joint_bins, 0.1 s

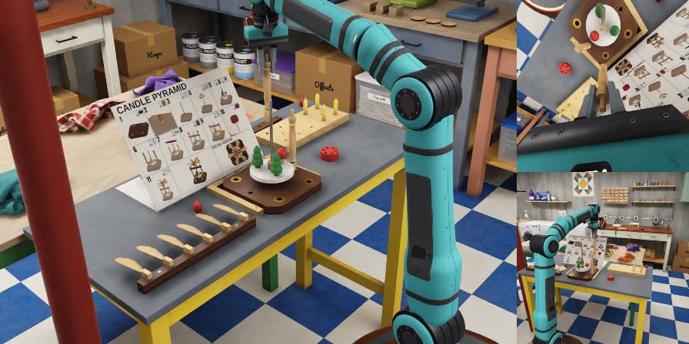R joints 8 3 76 0 101 22, 665 -81 315, 0 0 -100, 50 87 0, 20. Base. Camera -463 1129 904, 61 -63 -48, -73 -68 -3

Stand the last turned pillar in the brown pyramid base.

121 124 130 128 130 135 0 128 128 128
